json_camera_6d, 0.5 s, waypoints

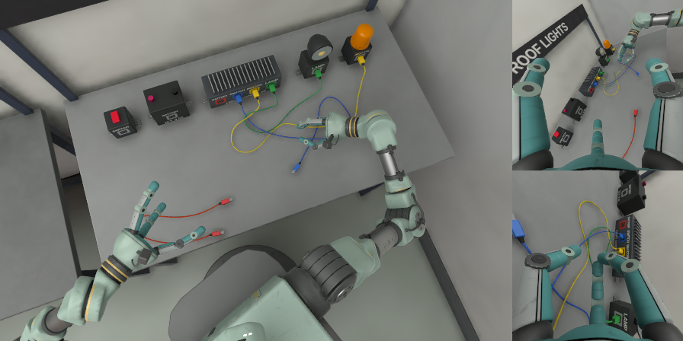R 148 -137 1086, -83 -6 56, -5 -98 -18, 19, tips 0 -36 147, 8 4 147, -7 4 147. L -191 87 767, 59 -71 40, 80 59 -13, 142, tips 0 82 147, 71 -41 147, -71 -41 147. Base. Camera 1129, 2 -25 -97
{"right": {"position": [0.148, -0.137, 1.086], "rotation": [-0.558, 0.175, -0.811, -0.048, -0.983, -0.179], "gripper": 0.019, "thumb": [0.000, -0.036, 0.147], "index": [0.008, 0.004, 0.147], "middle": [-0.007, 0.004, 0.147]}, "left": {"position": [-0.191, 0.087, 0.767], "rotation": [0.140, -0.396, -0.907, 0.799, 0.587, -0.133], "gripper": 0.142, "thumb": [0.000, 0.082, 0.147], "index": [0.071, -0.041, 0.147], "middle": [-0.071, -0.041, 0.147]}, "base": [0.000, 0.000, 0.000]}

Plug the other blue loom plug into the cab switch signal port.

{"right": {"position": [0.161, -0.076, 1.120], "rotation": [-0.394, 0.449, -0.802, -0.648, -0.755, -0.104], "gripper": 0.019, "thumb": [0.000, -0.036, 0.146], "index": [0.007, 0.004, 0.147], "middle": [-0.007, 0.004, 0.147]}, "left": {"position": [-0.191, 0.087, 0.767], "rotation": [0.139, -0.395, -0.908, 0.799, 0.587, -0.133], "gripper": 0.142, "thumb": [0.000, 0.082, 0.147], "index": [0.071, -0.041, 0.147], "middle": [-0.071, -0.041, 0.147]}, "base": [0.000, 0.000, 0.000]}
